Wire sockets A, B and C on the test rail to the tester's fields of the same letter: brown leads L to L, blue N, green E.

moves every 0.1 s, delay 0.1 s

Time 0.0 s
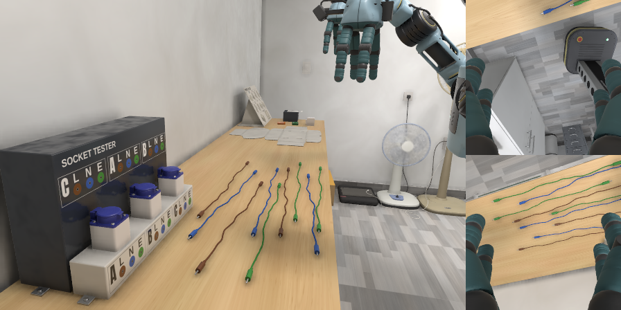C515 R582485524500600500450500414112t519434631i519566631m481566631r481434631e648467537 L560501414500600500550500586112t519566631i519434631m481434631r481566631e626467381

R502500501 L502499500
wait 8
R504501501
R511507507
R519514514
R529521522
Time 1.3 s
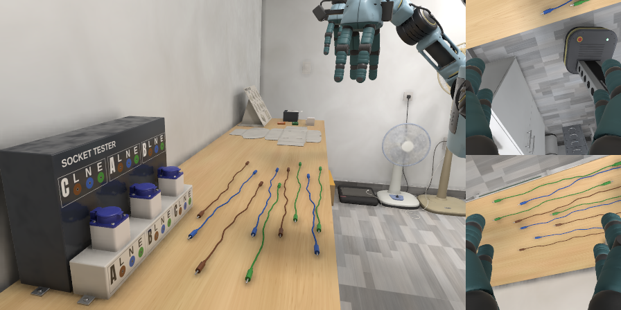C515 R584486525500600501450501414112t519434631i519566631m481566631r481434631e650466539 L560501414500600500550500586112t519566631i519434631m481434631r481566631e626467381

R535526526e539487550 L502499502
R537529527e540492547
R538530527e538497542
R537530526e536502539
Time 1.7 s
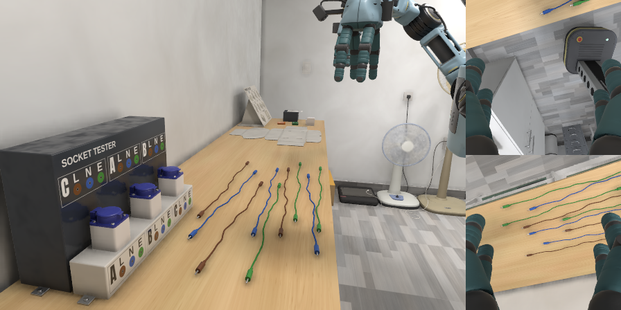C515 R595496534500600500450500414112t519434631i519566631m481566631r481434631e663461557 L561500415500600500550500586112t519566631i519434631m481434631r481566631e626467381

R537530527e535506536
R537529527e535509533
R537529528e535511531
R537529528e534513529
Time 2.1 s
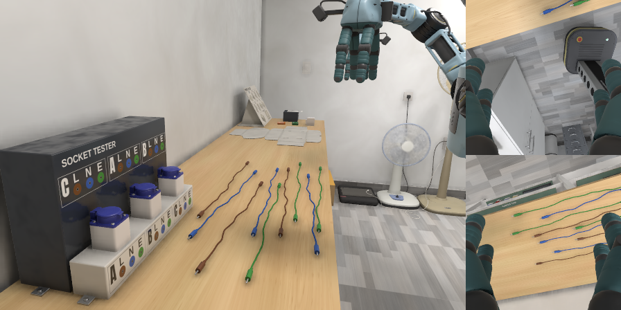C515 R607506543500600500450500414112t519434631i519566631m481566631r481434631e676462571 L560501414500600500550500586112t519566631i519434631m481434631r481566631e626467381

R536529528e535515528
R536530527e533523530
R536530528e532529531
R537530528
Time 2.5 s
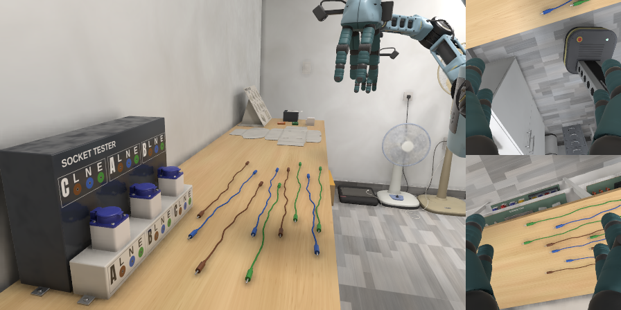C515 R620517553500600500450500414112t519434631i519566631m481566631r481434631e689468581 L560501414500600500550500586112t519566631i519434631m481434631r481566631e626467381

R536529528
R536529527
R534528525
R530524522e529536514
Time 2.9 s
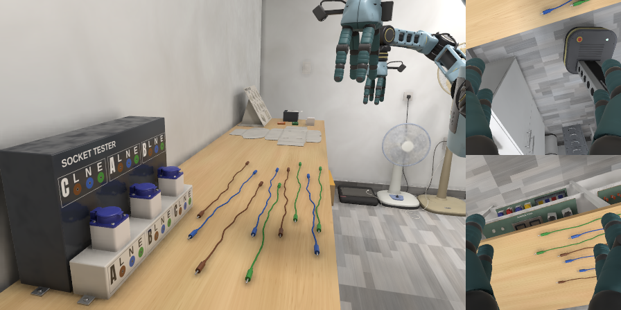C515 R632528563500600500450500414112t519434631i519566631m481566631r481434631e701479591 L560501415500600500550500586112t519566631i519434631m481434631r481566631e626467381

R524519518
R515511511
R507505505
hold
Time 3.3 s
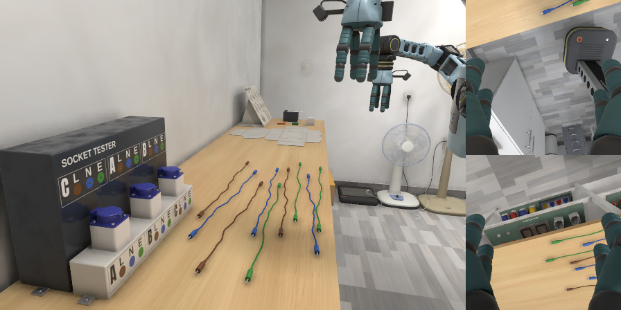C515 R640534569500600500450500413112t519434631i519566631m481566631r481434631e710490595 L561500415500600500550500586112t519566631i519434631m481434631r481566631e626467381

hold
hold
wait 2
R502499500
hold
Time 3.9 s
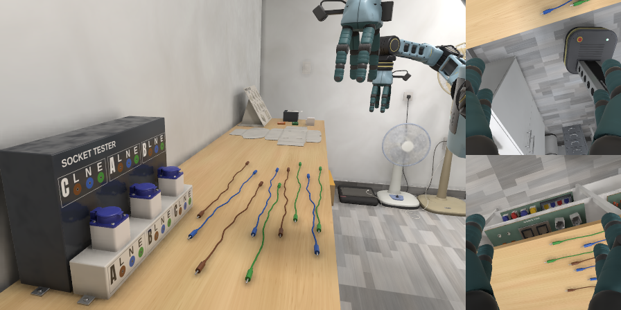C515 R640534569500600500450500414112t519434631i519566631m481566631r481434631e711491595 L560501415500600500550500586112t519566631i519434631m481434631r481566631e626467381

R502499500
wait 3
L502501503502499500500
L503502509507498500500e503500499
L504504517512496500500e505500498
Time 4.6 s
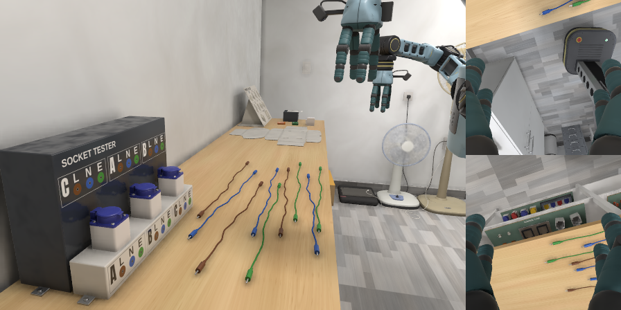C515 R640534569500600500450500414112t519434631i519566631m481566631r481434631e711491595 L561501415500600501550499587112t519566631i519434631m481434631r481566631e626467381

L505504526518493499500e507500498
L506503534524490498500e509501496
L506500541530486497500e511502495
L505494547536482495500e514504494
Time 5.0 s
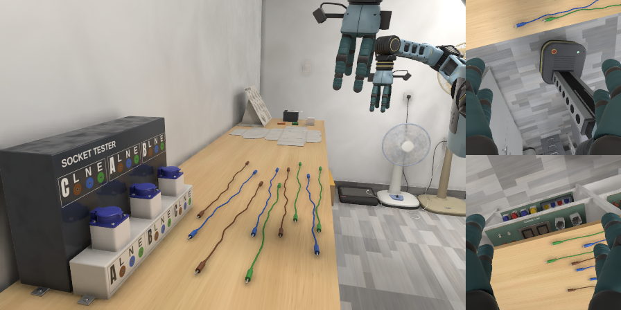C515 R640534569500600500450500414112t519434631i519566631m481566631r481434631e711491595 L562502426501597524542478588112t519566631i519434631m481434631r481566631e628467380

L504485550542477492500e516505493
L500475549547472487500e517506493
L494466546551469483500e518507492
L489463543552470481500e515507494
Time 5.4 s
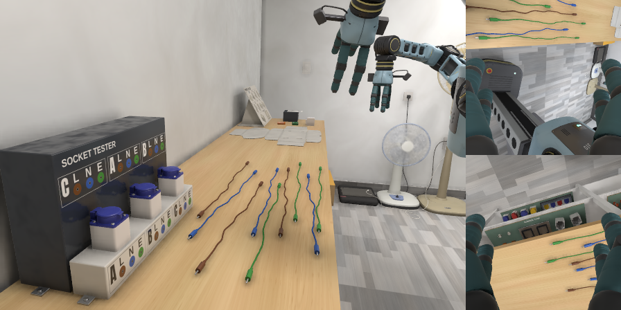C515 R640534569500600500450500414112t519434631i519566631m481566631r481434631e711491595 L562496444497574567513433574112t519566631i519434631m481434631r481566631e633469378

L483465540551472481500e510505496
L477473534548473480500e505502498
L468484522544469477500e502501499
L459500507539464472500e502500499
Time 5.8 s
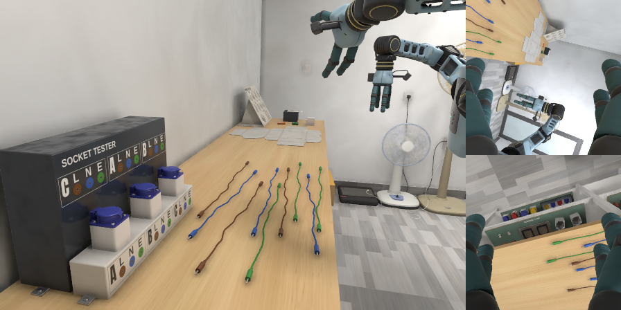C515 R640534569500600500450500414112t519434631i519566631m481566631r481434631e711491595 L556484459481526595475405521112t519566631i519434631m481434631r481566631e637470377

L455521492533459466500e502500500
L458546479526457459500e502500500
L468571471519456452500e502500500
L484591468514458444500e501500500
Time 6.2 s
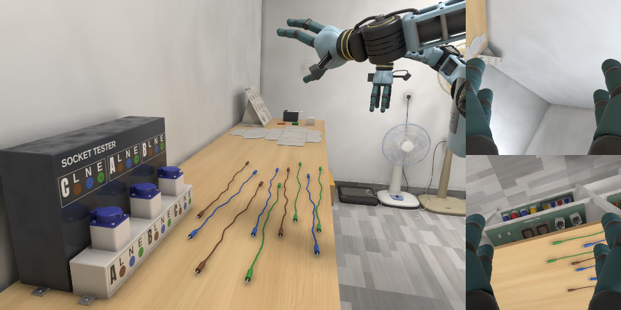C515 R640534569500600500450500414112t519434631i519566631m481566631r481434631e711491595 L539492456443507582442426466112t519566631i519434631m481434631r481566631e637470377

L499595471512460437500e497501499
L512583479514462432500e492504497
L525567490515465430500e488506495
L541553500514469431500
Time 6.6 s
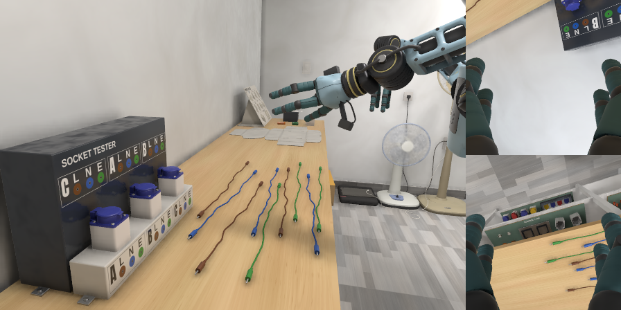C515 R640534569500600500450500414112t519434631i519566631m481566631r481434631e711491595 L537523446430546554434487426112t519566631i519434631m481434631r481566631e636471376

L550541499509474438500e488512492
L547531484500477450500e493516489
L536523464491478464500e498520487
L524518449484478475500e501521487
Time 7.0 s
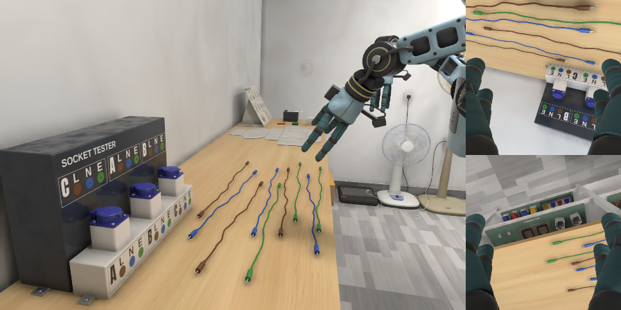C515 R640534569500600500450500414112t519434631i519566631m481566631r481434631e711491595 L553539443460582541469530410112t519566631i519434631m481434631r481566631e633474374

L516513444481478482500e501520488
L512509447482479487500e500518490
L510505453483480490500e499515492
L508502461485483493500e498511494
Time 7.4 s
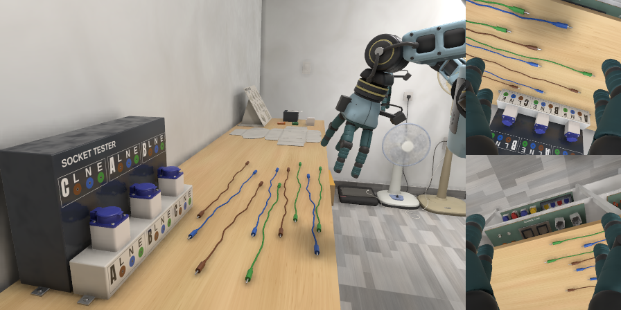C515 R640534569500600500450500414112t519434631i519566631m481566631r481434631e711491595 L560544424473595514499515401112t519566631i519434631m481434631r481566631e634481369

L507501469488486495500e498509495
L505500478492490497500e499506497
L503499487495494499500e499504498
hold
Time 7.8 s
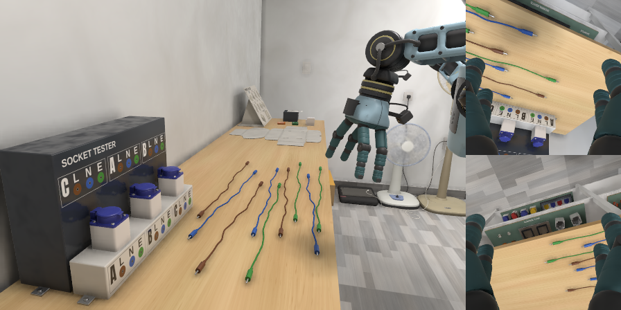C515 R640534569500600500450500414112t519434631i519566631m481566631r481434631e711490595 L562544413478597498516502401112t519566631i519434631m481434631r481566631e634485367

hold
hold
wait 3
L502499499
hold
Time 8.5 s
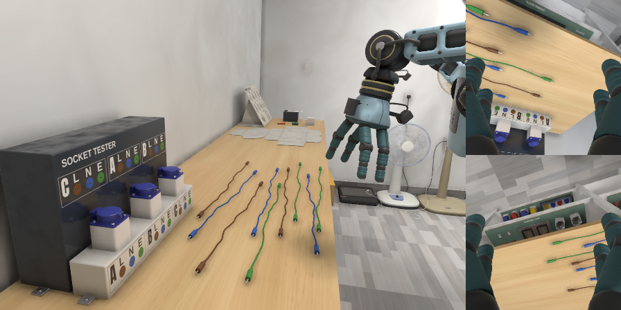C515 R640534569500600500450500414112t519434631i519566631m481566631r481434631e711490595 L562544413478597496517500401112t519566631i519434631m481434631r481566631e634485367

hold
hold
hold
B500505496
B500514487
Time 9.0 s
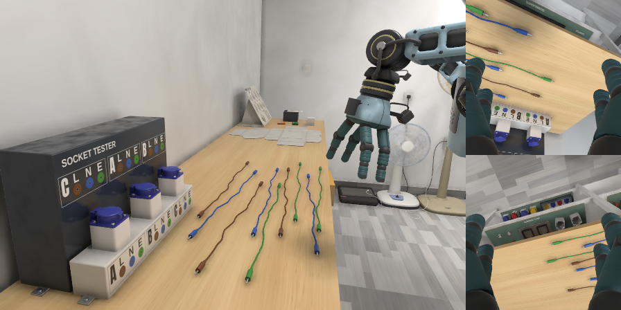C515 R640534569500600500450500414112t519434631i519566631m481566631r481434631e711490595 L562544412478597496517500401112t519566631i519434631m481434631r481566631e634485367

B499526476
B499537466
B500547458
B501554452
